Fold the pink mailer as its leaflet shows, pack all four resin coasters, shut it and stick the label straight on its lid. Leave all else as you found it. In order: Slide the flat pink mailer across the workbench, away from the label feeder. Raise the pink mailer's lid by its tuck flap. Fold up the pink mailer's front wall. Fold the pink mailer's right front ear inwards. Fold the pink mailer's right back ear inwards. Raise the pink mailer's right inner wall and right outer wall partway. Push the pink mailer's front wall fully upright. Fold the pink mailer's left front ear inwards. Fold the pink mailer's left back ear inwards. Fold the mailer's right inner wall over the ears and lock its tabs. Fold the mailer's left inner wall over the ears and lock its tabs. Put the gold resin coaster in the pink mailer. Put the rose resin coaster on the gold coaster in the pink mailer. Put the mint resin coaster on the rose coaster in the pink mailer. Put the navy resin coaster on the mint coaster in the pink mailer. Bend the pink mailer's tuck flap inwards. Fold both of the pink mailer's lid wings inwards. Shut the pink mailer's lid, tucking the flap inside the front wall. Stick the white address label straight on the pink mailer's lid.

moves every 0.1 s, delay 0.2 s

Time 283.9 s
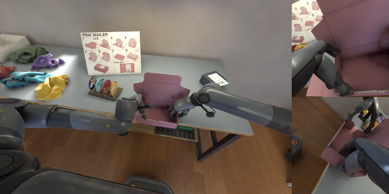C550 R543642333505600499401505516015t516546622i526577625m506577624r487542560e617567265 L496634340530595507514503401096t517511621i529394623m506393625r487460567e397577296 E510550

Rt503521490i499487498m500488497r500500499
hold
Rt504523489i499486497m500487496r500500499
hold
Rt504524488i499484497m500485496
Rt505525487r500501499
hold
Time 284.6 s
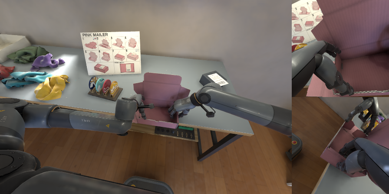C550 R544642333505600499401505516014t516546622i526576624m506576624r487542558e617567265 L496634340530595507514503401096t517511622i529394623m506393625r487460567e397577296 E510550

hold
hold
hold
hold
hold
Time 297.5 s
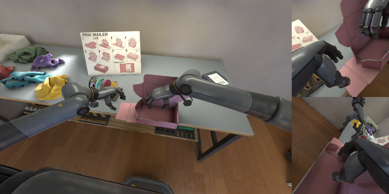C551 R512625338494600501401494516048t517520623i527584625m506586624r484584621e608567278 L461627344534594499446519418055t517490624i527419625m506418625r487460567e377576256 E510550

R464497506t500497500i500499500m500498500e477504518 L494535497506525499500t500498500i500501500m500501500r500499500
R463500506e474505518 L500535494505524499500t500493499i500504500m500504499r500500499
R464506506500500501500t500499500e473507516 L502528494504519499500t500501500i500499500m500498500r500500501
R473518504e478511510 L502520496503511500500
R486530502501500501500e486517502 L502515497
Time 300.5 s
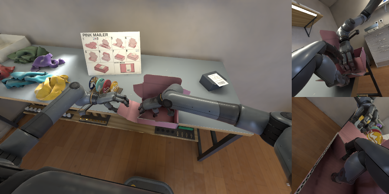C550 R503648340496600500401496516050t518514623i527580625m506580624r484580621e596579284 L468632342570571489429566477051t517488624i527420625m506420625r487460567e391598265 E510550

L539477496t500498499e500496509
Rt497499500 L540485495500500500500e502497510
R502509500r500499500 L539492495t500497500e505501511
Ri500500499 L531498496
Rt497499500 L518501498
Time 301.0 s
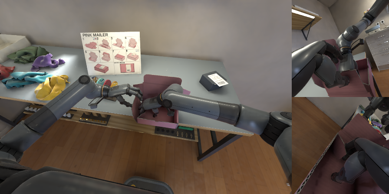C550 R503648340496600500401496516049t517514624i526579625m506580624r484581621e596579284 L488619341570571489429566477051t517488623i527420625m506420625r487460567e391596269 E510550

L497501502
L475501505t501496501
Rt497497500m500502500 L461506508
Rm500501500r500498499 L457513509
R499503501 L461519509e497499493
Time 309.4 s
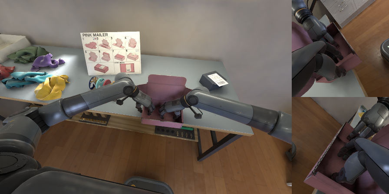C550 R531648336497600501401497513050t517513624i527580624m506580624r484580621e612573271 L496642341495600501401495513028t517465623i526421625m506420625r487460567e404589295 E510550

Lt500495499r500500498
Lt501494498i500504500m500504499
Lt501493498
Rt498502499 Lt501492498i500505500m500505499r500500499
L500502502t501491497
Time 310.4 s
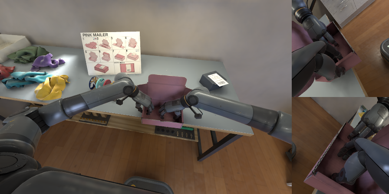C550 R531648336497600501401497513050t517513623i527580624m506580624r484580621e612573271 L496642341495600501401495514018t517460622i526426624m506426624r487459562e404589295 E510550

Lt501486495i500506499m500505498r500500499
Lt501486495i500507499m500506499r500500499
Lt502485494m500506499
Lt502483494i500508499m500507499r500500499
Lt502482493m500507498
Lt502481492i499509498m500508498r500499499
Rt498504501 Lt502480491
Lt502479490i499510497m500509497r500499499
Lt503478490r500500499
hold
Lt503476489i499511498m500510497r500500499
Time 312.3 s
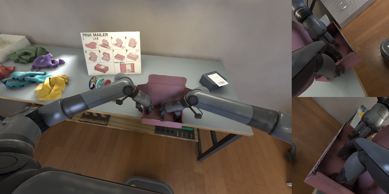C550 R531648336497600501401497513050t517513623i527580624m506580624r484580621e612573271 L496642341495600501401495513014t516459622i526429624m506428624r487458557e404589295 E510550

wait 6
Rt499504501
hold
hold
hold
hold
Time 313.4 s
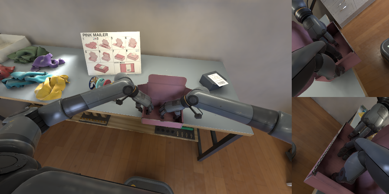C550 R531648336497600501401497513050t517513624i527580624m506580624r484580621e612573271 L496642341495600501401495513013t516459622i526429624m506428624r487458557e404589295 E510550

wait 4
Rt499504499
hold
hold
L500501502499500495500
L498501502498500489500
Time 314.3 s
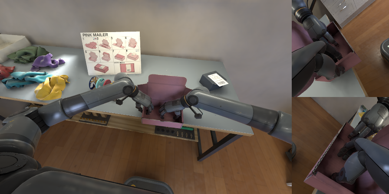C550 R532648336497600501401497513050t517513623i527580624m506580624r484580621e612573271 L496642341495600501401495513013t516459622i526429624m506428624r487458557e404589295 E510550

L497501501498500485500
L498500501498500485500
L499499501498500485500
Rt499504501 L499499501497501485500t504477489i499513497m500512496r500499499
L499500501497501485500
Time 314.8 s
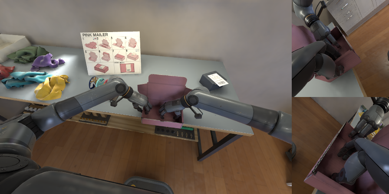C550 R532648336497600501401497513050t517513623i527580624m506580624r484580621e612573271 L495643341514599499402514513008t516455621i526430624m506430624r487458557e400591289 E510550

L499500501498500486500t504481491i499513496m500511496
L500499501499500491500
Rt498505500 Lm500513495
hold
hold
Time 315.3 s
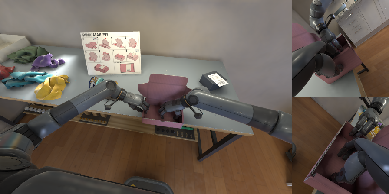C550 R531648336497600501401497513050t517513624i527580624m506580624r484580621e612573271 L494642341536593496408537512003t516451620i526431624m506431624r486457556e399595283 E510550

hold
L502501501501500508500t503488494i500510497m500509496
L503502501502500517500t502492497i500507498m500507497
L504501502503500521500t501495498i500506498m500506497
L503502502503499521500t501496499i500505499m500504499e506485520
L502506502502499513500t501497499i500503499m500502499
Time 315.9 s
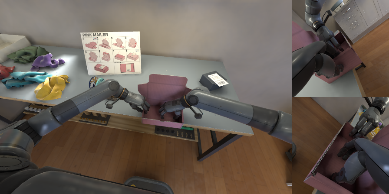C550 R532648336497600501401497513050t517513624i527580624m506580624r484580621e612573271 L494643341525597497404525513004t516452620i525432624m506432624r486457556e399593287 E510550

L500511502t501497499i501502499
L499514502
Rt499503500 L499517501499500501500i501502500m500501500
L498520501t501494498
Rt500503500 L498521501i500501500
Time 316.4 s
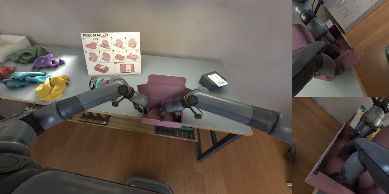C550 R532649337497600501401497513049t516514624i527580624m506580624r484580621e612573272 L494644342507600501401506513006t517455622i525433623m506432623r486457556e401590292 E510550

L497521501
Rt501503500 L497521501
hold
Rt502503500
hold
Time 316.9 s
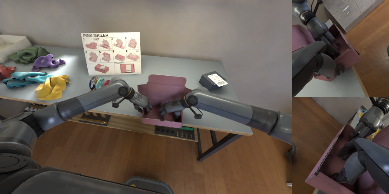C550 R532649337497600501401496513049t515514624i527580624m506580624r484580621e612573272 L495645343507600504401507514006t517456622i525433623m506433623r486457555e401590293 E510550

hold
R500495501 L498515501496499502500t502487495i500503500m500503499r500501502
R499481502t502503500 L499510501497500501500t503480491i499507499m500507498
R496474505t501499500 L500505501498500501500t503479490i499508498
R493476505500501501500t500498500 L500501503499499501500m500507498r500499501
R488472506499506502500t500497500 L498500509499500500500i499509498m500508497
R486465507497512505500 L495500518t503481491
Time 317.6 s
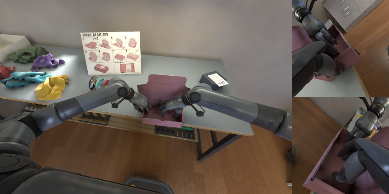C551 R531642336495600501401495513047t517516624i527580624m506580624r484580621e613571270 L495644342508600505401507514004t517454622i525433624m506433623r487458556e400590290 E510550

R490460508496520507500 L491500527
R498461507496526509500e513481487 L489499535500501500500m500509497
R515468503495528510500 L488499538
R531477500495528510500 L489499538500501500500
R541486498495529509500 L491499530
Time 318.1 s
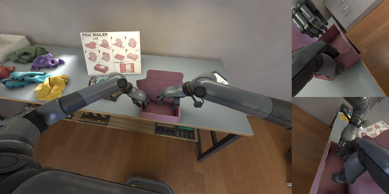C551 R526623339486599499410487541050t517514624i527580624m506580624r484580621e616563268 L491644353508600504401507515004t517454622i525433624m506433623r486457557e404589294 E510550

R544492496495529509500 L493499521
R544494496495528510500 L496500511
R543495497495528510500
R542493501495529509500
R540492506494529509500
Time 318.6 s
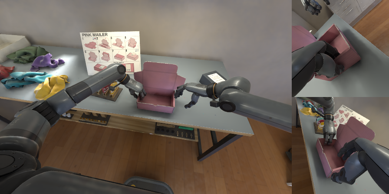C551 R546614339468595502447480582050t517514624i527580624m506580624r484580621e626554247 L487644367508600504402507516004t517454622i525433624m506433624r486457557e410587301 E510550

R532490518494528510500
R521488530495528510500
R507488537495529510500
R498489540495530509500
R492489541495529509500e487538536
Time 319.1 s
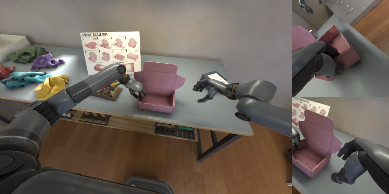C551 R564609346455588514500485599050t517513624i527580624m506580624r484580621e627554237 L487644367508600504402507516004t517454622i525433624m506433624r486457557e410587301 E510550

R490489539496528509500e483531540
R491491531497523507500
R492494522497517505500
R495497512498509503500
hold
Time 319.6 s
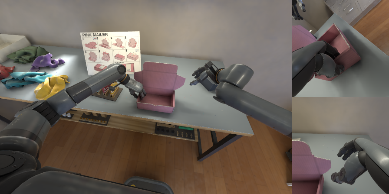C551 R561603367452583530550497586050t517513624i527580624m506580624r484580621e621571253 L487644367508600504402507516004t517454622i525433624m506433624r486457557e410587300 E510550

hold
hold
hold
hold
hold
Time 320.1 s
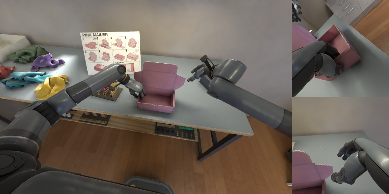C551 R560602370453582533557500582050t517513624i527580624m506580624r484580621e619573258 L487644367508600504402507516004t517454622i525433624m506433624r486457557e410587301 E510550

L500499499
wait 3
Ri500502501
Rt499494501i501508502m500504501r500494498
Rt499484501i501514502m500513502r502477488
Rt500478499i502521499m500521501r503465469
Rt501480497i502518497m500521499r502468456 Li499510497m500510496
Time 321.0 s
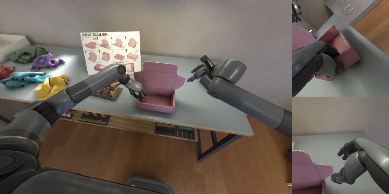C551 R560602370453582533557500582057t517510624i527585626m506583625r485576620e619573258 L487644367508600504402507516004t517454622i525433624m506433624r486457557e410587300 E510550

Rm500514498r501484460
hold
hold
Rr500500497
hold
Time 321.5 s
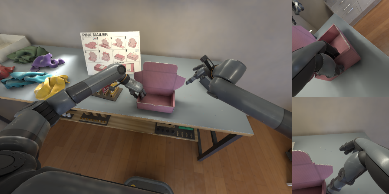C551 R560602370453582533557500582096t517487622i529606624m506606625r487540568e619573258 L487644367508600504402507516004t517454622i525433624m506433623r486457557e410587300 E510550

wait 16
Lt504481492
hold
hold
hold
hold
hold
hold
L500500500500501500500
hold
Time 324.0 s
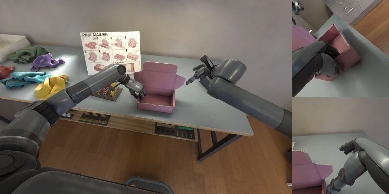C551 R560602370453582533557500582096t517487622i529606624m506607625r487540567e619573258 L487644367508600504402507516004t517453622i525433624m506433623r486457557e410587300 E510550

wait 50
Lt502482491
hold
hold
hold
hold
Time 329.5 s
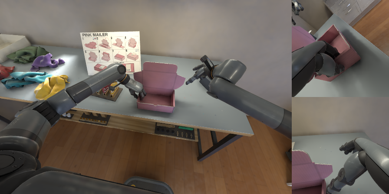C551 R560602370453582533557500582096t517487622i529606624m506607625r487540567e619573258 L487644367508600504402507517004t517453622i525433624m506433623r486457557e410587301 E510550

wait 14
Rt500509502i500498501m500498500 Lt502485494i499508498m500508497
Rt500515502i499492501m500492500 Lt501494498i500503499m500503499
Rt499518501i499488501m500488500 Lt500501500i500499500m500499500
Rt499513500i499488500m500488500 Li500499500
Rt500511500i499489500m500488500 Lt500502500i500498500m500498500
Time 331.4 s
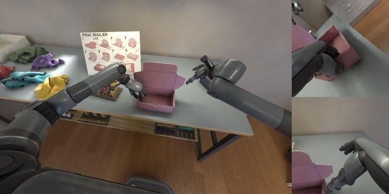C551 R560602370453582533557500582092t517494623i529602625m506604624r487540567e619573258 L487644367508600504402507517005t517454622i525433624m506433624r486457557e410587301 E510550

Rt500513500i499489500m500488500 Lt500502500i500498500m500498500
Rt500511500i499488500m500488500 Lt500506500i500495500m500495500r500500501
Rt500509500i499489500m500488500 Lt500516500i501493500m500493500r500501504
Rt500504500i499489500m500488500 Lt500518501i500495501m500495501r500503507
Ri500495500m500490500 Li500499501m500499501r500502507
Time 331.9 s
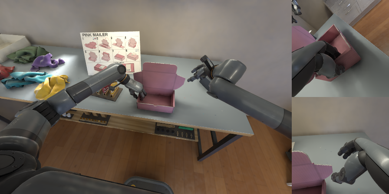C551 R560602370453582533557500582051t517516624i527583625m506584625r487540567e619573258 L487644367508600504402507517012t517458623i526429624m506429624r486457557e410587301 E510550

Rt500502500i499494500m500495500 Li500502500m500502500
Rt500503500m500497500 Lt500503500i500504499m500504500r500500503
Rt500503500 Li500504500m500504500
Ri500498500m500498500 Li500504500m500504500
Rt501509499i500495499m500495499r500501498 Lm500502500
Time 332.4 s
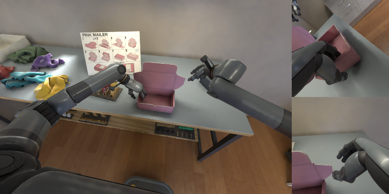C551 R560602370453582533557500582034t517521624i526571625m506571625r487540567e619573258 L487644367508600504402507517032t517475623i526426625m506426624r487459565e410587301 E510550

Rt500501500i500500499m500499500r500501500
Ri500502500m500501500r500500501
hold
L500498500
L500489499
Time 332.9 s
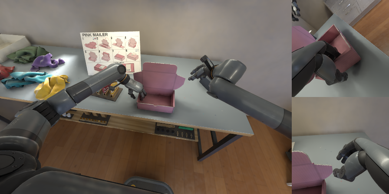C551 R560602370453582533557500582027t517525623i526569624m506568624r487541566e619573258 L487644367508600504402507517030t517476623i526430625m506430624r487459566e410587301 E510550

L500477499
L499471498
L499468496e490486501
L493458494505501500500
L483450494512502499500
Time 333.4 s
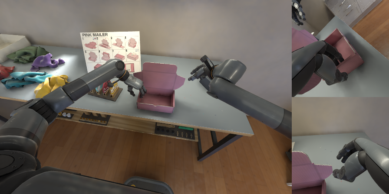C551 R560602370453582533557500582030t517523624i526570625m506570624r487540567e619573258 L487636366508600504402507517030t517476623i526430625m506430624r487459566e408585301 E510550

L464460496515503498500
L447476500515504498500
L438487504515504498500
L437494507515504498500
L442506509515504499500
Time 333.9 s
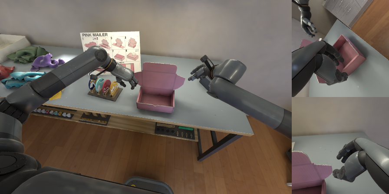C551 R560602370453582533557500582030t517523624i526570625m506570624r487540567e619573258 L472615366510596525403504522030t517476623i526430625m506430624r487459566e392575292 E510550

L451518512514503499500
L472526514509502499500
L492527515e507512506
L502518511e506506508
L503506504
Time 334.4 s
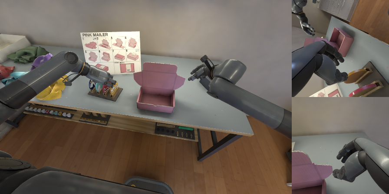C551 R560602370453582533557500582030t517523624i526570625m506570624r487540567e619573258 L445620372515587548404501529030t517476623i526430625m506430624r487459566e384574278 E510550

hold
hold
hold
hold
hold
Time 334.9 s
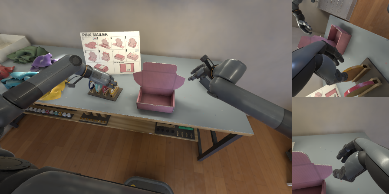C551 R560602370453582533557500582030t517523624i526570625m506570624r487540567e619573258 L445624374515587548404500529030t517476623i526430625m506430624r487459566e385576280 E510550

R501500501
hold
hold
hold
L501507505t500496500i500505500m500505500
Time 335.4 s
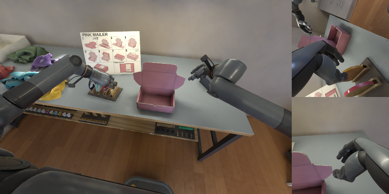C551 R560602370453582533557500582030t517523624i526570625m506570624r487540567e619573258 L445624374515587548404500529030t517476623i526430625m506430624r487459566e385576280 E510550

L502515509
L502518511500501500500i500505500m500505500
L502517510t500497500i500505500m500505500
L502510506t500497500i500505500m500505500
R500500499 Lt500497500i500505500m500505500
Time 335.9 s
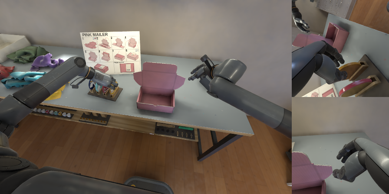C551 R560602370453582533557500582030t517523624i526570625m506570624r487540567e619573258 L446630378515587547404500529021t517472623i525435625m506435625r487459566e388579282 E510550

Lt500496500i500505500m500505500
Lt500496500i500505500m500505500
Lt500496500i499505500m500505500
Lt500496500i499506500m500505500
Lt499500500i500504500m500503500
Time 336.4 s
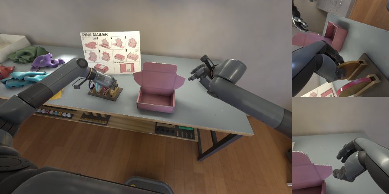C551 R560602370453582533557500582030t517523624i526570625m506570624r487540567e619573258 L446632379515587548404500529008t517467623i524443625m506443625r487459566e389581284 E510550

Lt500495499i500502499m500502499
L500499500t501490497i500503498m500503498r500500497
L500494501t502486495i500505497m500504497
L500487500m500505497r500500497
L500475499t501487496i499508497m500507497r500500497
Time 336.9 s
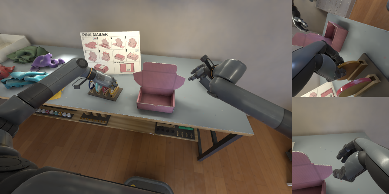C551 R560602370453582533557500582030t517523624i526570625m506570624r487540567e619573258 L446632379515587547404500529004t517466623i524445625m506445625r487459565e389580284 E510550

L501465499
L505464498r500500497
L511471494500499501500r500500497
L519475481499498504500
L529477468498496508500t502487496r500499497e489478493
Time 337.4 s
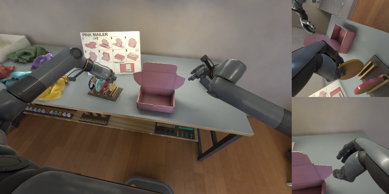C551 R560602370453582533557500582030t517523624i526570625m506570624r487540567e619573258 L448617378515587548404500529003t517465623i524446624m506446625r487459560e387576284 E510550

L542485470496493513500
L554494481495491517500
L561499491494490519500
L563500497495490520500
L563500498495490520500
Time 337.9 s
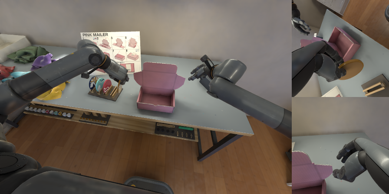C551 R560601370453582533557500582030t517523624i526570625m506570624r487540567e619573258 L469609366490590542404480519003t517465623i524446624m506446625r487458557e388569289 E510550

L562501496495490519500
L559511498496490519500
L553524501496490519500
L542538505496492515500
L531547507497495510500
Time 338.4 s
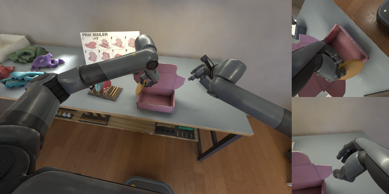C551 R560602370453582533557500582030t517523624i526570625m506570624r487540567e619573258 L501613364450582527416447506003t517465623i524446625m506446625r487458557e422570315 E510550

L519543506499498504500
L511532504
L505524502
L502518501
L503512500
